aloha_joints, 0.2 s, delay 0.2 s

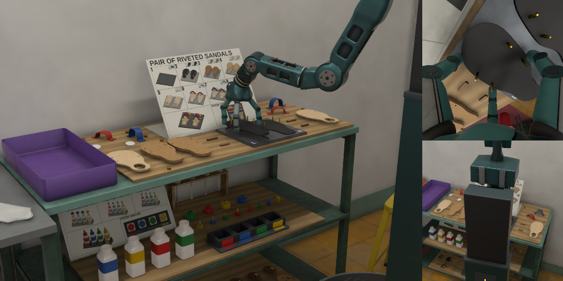R joints -19 20 82 -9 -63 -166, 540 138 53, 0 0 -100, -100 -10 0, 106, tips 0 -67 153, 65 37 153, -36 21 152. Torso joints 721. Base. Camera -789 1490 636, 70 -64 -32, -68 -73 -1
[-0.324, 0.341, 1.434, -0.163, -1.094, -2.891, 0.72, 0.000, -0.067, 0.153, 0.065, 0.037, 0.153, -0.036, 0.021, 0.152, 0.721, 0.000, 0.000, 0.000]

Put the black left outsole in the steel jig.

[-0.330, 0.340, 1.407, -0.175, -1.068, -2.880, 0.62, 0.001, -0.055, 0.153, 0.044, 0.025, 0.155, -0.018, 0.017, 0.148, 0.721, 0.000, 0.000, 0.000]
